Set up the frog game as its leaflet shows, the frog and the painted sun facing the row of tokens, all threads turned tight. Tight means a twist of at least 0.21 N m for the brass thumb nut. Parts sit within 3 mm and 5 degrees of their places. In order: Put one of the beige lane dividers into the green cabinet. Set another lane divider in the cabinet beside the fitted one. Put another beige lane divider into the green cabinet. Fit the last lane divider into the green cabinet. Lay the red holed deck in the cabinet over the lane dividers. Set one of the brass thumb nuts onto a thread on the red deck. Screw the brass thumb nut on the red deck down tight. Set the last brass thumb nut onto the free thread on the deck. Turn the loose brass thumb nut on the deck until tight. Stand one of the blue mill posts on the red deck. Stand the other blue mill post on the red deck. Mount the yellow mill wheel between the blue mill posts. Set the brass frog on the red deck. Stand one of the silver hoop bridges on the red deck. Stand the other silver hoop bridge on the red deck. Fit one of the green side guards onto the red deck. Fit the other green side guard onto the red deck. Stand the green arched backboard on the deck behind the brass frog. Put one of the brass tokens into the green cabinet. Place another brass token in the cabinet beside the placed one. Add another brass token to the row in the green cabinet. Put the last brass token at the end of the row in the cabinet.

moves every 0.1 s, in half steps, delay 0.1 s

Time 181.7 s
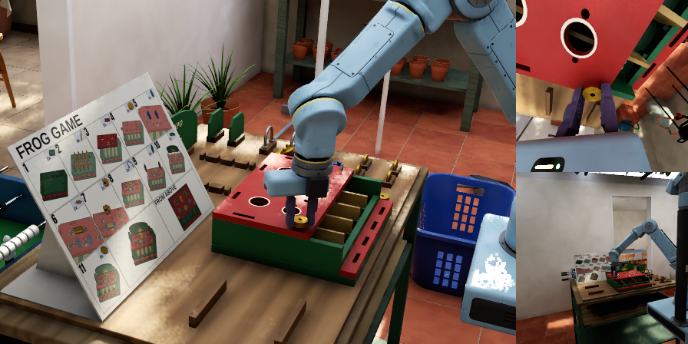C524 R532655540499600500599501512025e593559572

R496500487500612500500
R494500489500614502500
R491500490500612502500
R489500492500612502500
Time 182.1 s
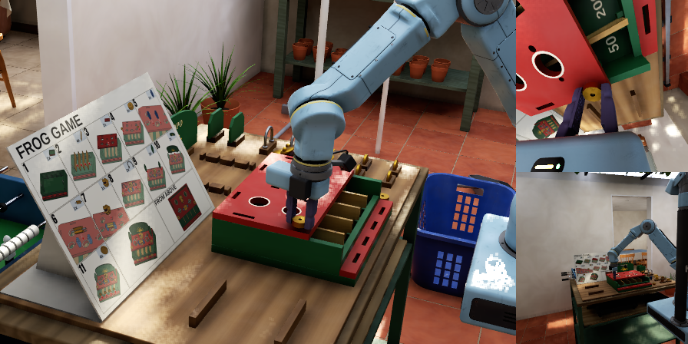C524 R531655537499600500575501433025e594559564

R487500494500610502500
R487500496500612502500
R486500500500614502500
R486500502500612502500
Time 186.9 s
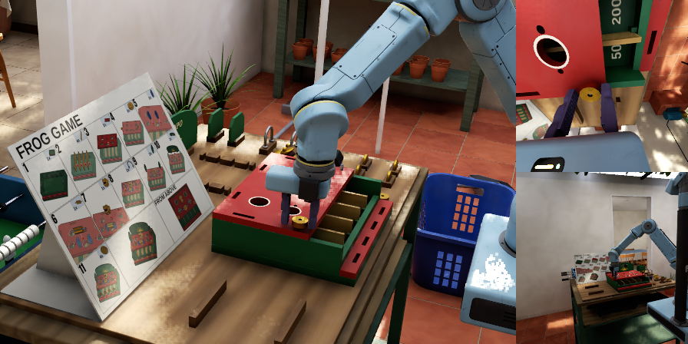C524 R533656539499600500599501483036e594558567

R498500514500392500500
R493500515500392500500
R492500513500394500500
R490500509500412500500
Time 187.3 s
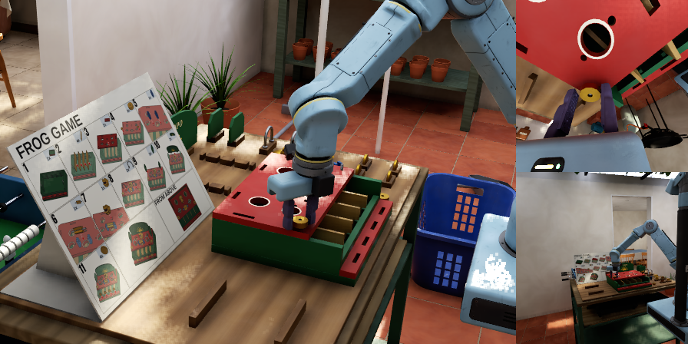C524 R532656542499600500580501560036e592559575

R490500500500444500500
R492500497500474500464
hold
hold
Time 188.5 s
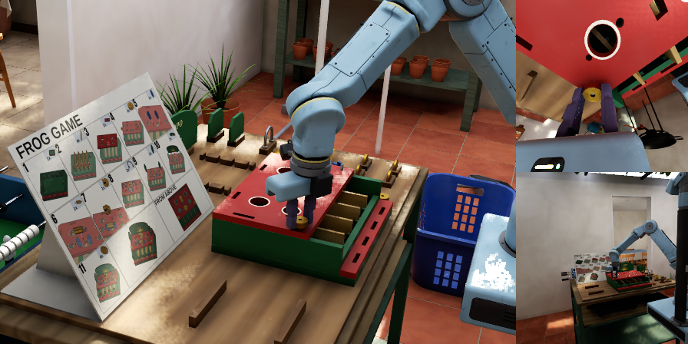C524 R532656541499600500588501547025e591560576

R500500486500610500500
R498500486500612502500
R494500485500614502500
R492500487500614502500
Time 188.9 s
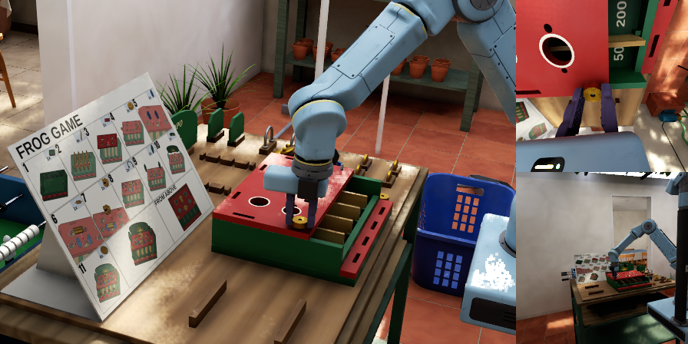C524 R532656539499600500597501477025e593559568

R490500488500612502500
R487500490500610502500
R485500493500610502500
R485500495500612502500
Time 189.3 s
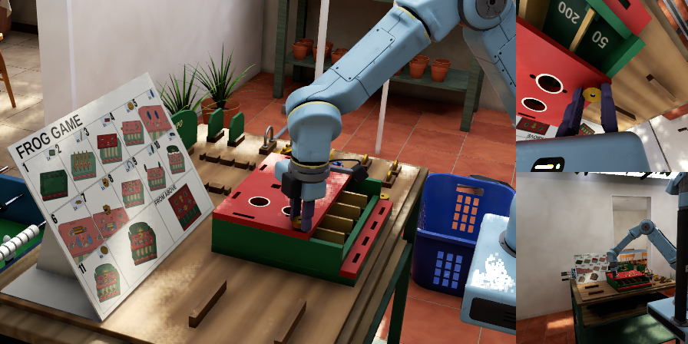C524 R531656536500600500537501407025e594559560

R484502499500612502500e505506458
R484502501500614502500
R485502504500614502500
R485502508500614502500
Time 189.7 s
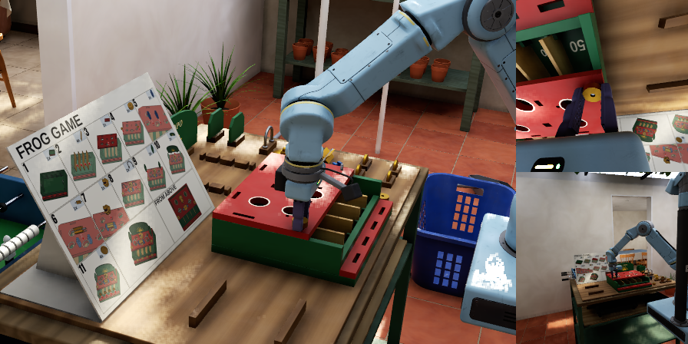C524 R528656536500600500455500411025e595560552

R488502510500612502500
R490502513500610502500
R492502513502612502500
R496502513502612502500
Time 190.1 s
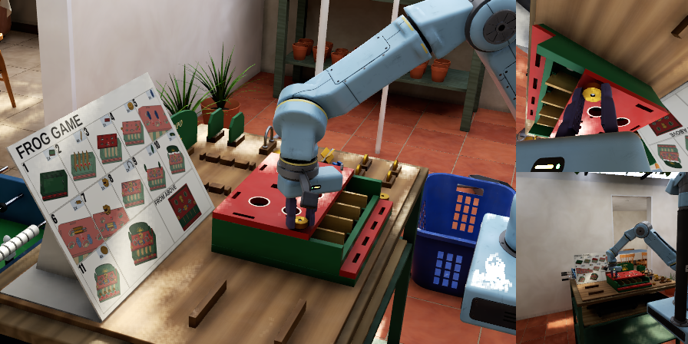C524 R526656538500600500403500474025e596562545

R498500514500614502500
R502500514500614502500
R504500513500614502500
R506500511500614502500
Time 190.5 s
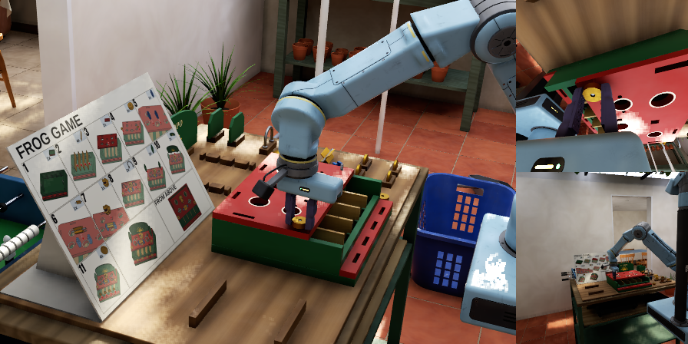C524 R526656541500600500417500555025e597565538

R509500510500612502500
R509500506500594502500
R506500503502552502500
hold
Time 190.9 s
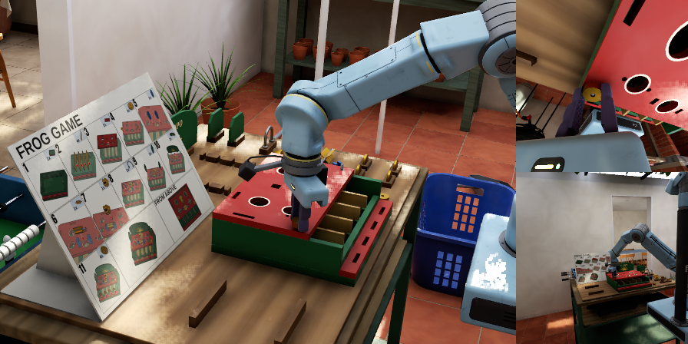C524 R528656542499600500475500597025e599567530

hold
R500500502500500500511
hold
hold
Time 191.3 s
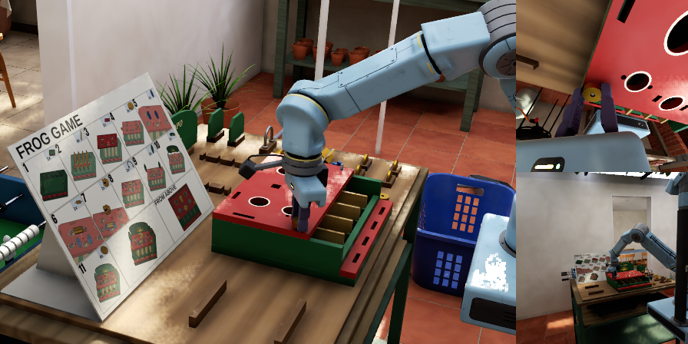C524 R528656542499600500478500597030e600568529

hold
hold
R498500502502494500500
R495500503502486500500
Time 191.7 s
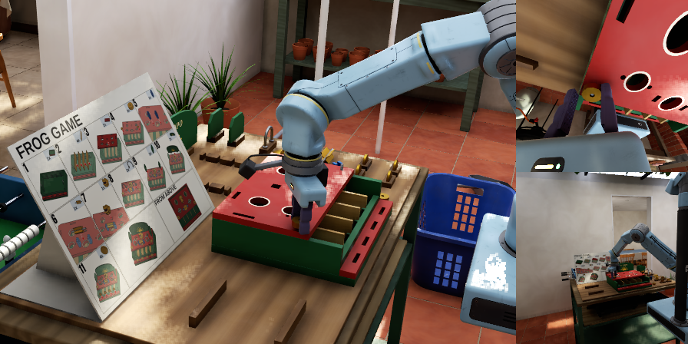C524 R528656542499600500477500597036e600568529

R491500503500454500500
R488500498500414500500
R487500494500394500500
R490500488500388500500
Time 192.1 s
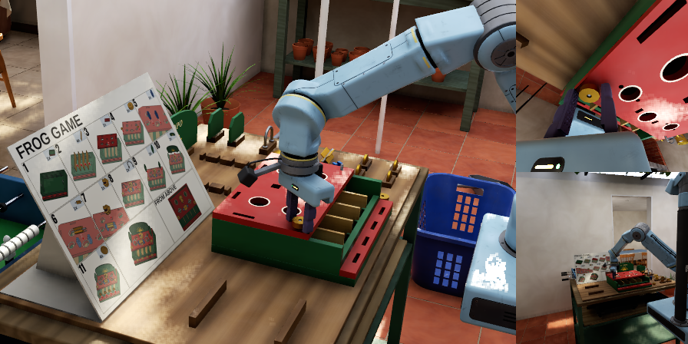C524 R527656543499600500445499584036e598566533

R492500487500390500500
R494500485502392498500
R497500483502392498500
R501500484500392500500
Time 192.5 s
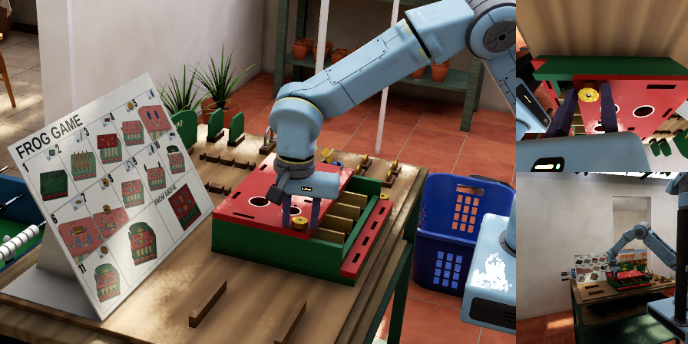C524 R525656539499600500400499505036e596564541

R505500485500390500500
R509500485500390500500
R510500487500390500500
R513500492502390500500
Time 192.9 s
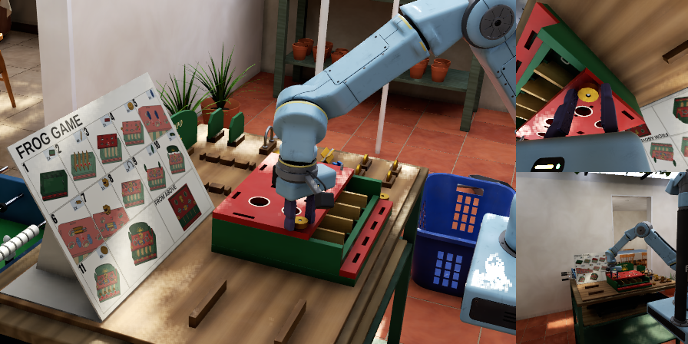C524 R526656536498600500429499430036e595562548

R515500494502390500500
R515500494500390498500
R516500499500392498500
R516500503502390500500e504492527
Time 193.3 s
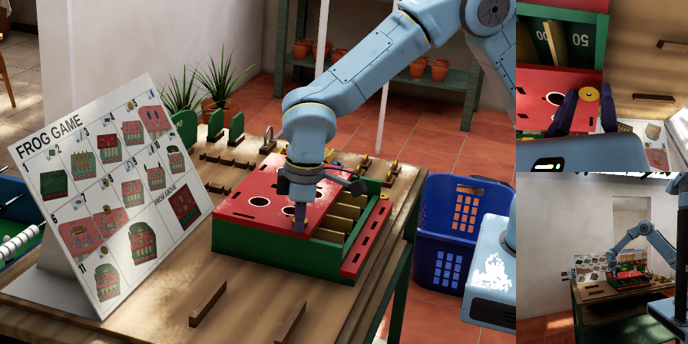C524 R528656535499600500493500400036e594560555

R515500507500392500500e504492527
R513500508500392500500
R512500512500390500500
R510498514500392500500
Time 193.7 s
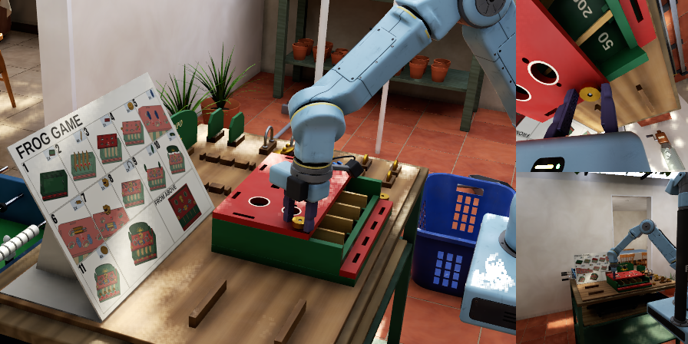C524 R532656536499600500569501428036e594559562

R506500515502390500500
R502500514502392500500
R498500510500420500500
R493500507500454500464
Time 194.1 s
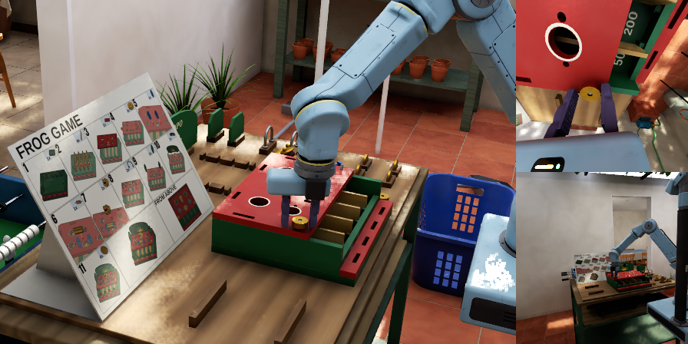C524 R533656539498600500600502509036e594558570

R493500503500480500500
hold
hold
hold
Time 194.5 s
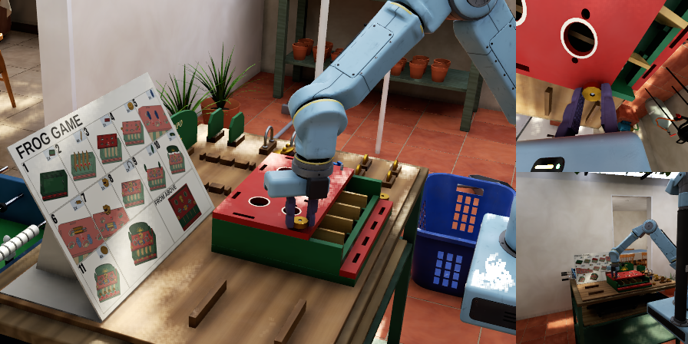C524 R532656540498600500597501523026e592559572

R500500500500500500500
R500500500500502500500
R499500496500538500500
R500500490498582500500
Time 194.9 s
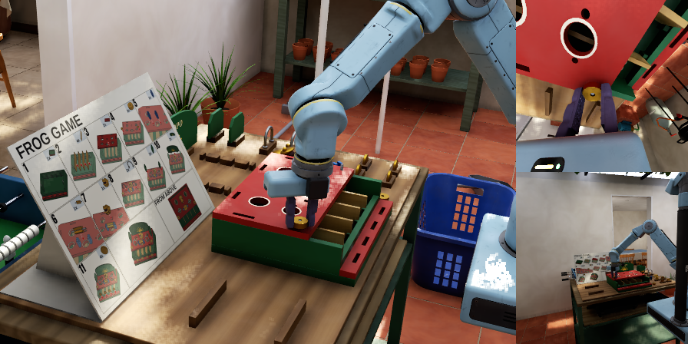C524 R532656540498600500598501519025e592559572

R496500487498606500500
R494500489500610500500
R492500489500610500500
R489500490500610502500
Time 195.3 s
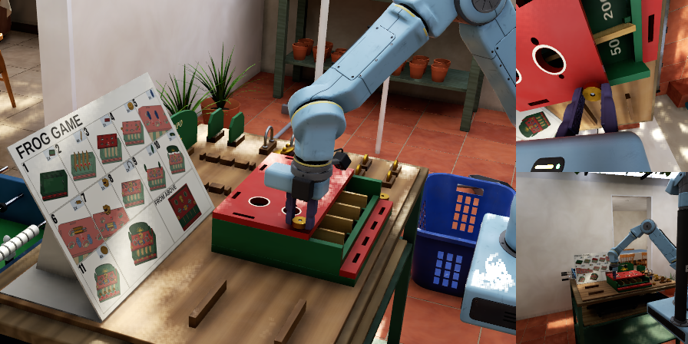C524 R532656537499600500583501444025e594559566

R487500492500608502500
R487500494500610502500
R486500498500610502500
R484500499500610502500
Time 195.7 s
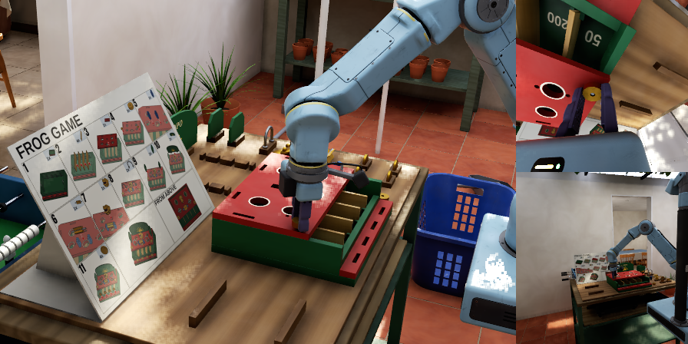C524 R530656536499600500516500401025e594559558

R486500502500610502500
R485500504500612502500
R487500506500612502500
R489500508500610502500
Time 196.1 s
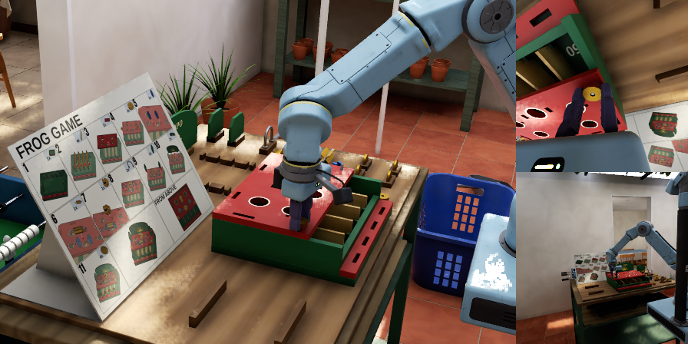C524 R527656537499600500437500422025e595561551

R490500511500610502500
R492500511500612502500e506510461
R494500511500612502500
R498500512500612502500
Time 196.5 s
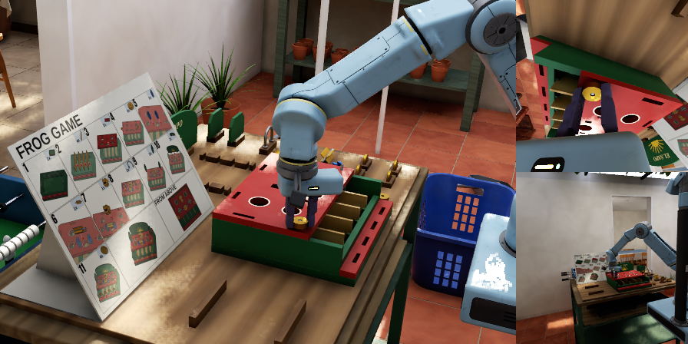C524 R526656539500600500400500492025e596563544

R500500512500614502500
R504502511500616502500
R507502509500614502500
R509502508500610502500
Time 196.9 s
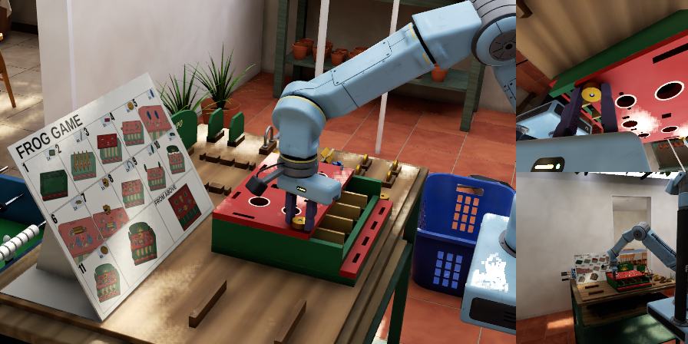C524 R527656541499600500427499569027e597565536

R505500505500574502500
R504500503500532500500
hold
R500500500
